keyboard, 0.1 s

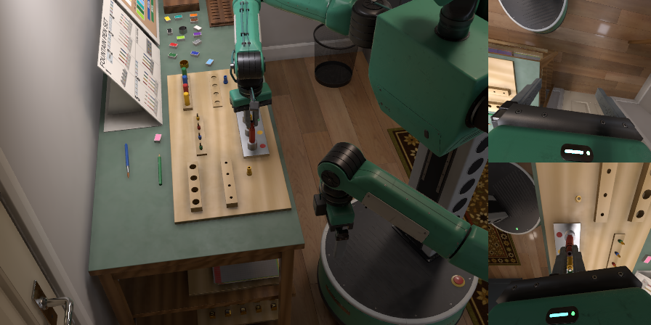R -18 1099 1174, 0 100 1, -96 0 -29, 11. L 157 986 702, 0 100 0, 13 0 -99, 110. Base. Camera 1230, -3 73 68, 100 4 0

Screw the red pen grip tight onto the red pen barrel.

R> z10
